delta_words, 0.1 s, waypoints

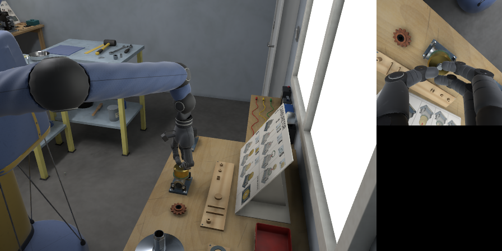R -1 708 938, 0 100 0, -36 0 93, 0, tips 0 -13 159, 15 14 162, -15 0 155. Base. Camera 810, 1 50 87, 100 -2 0

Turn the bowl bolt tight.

R down 1 near 3 cw 24t500516489i500481489m500497498 B500500500
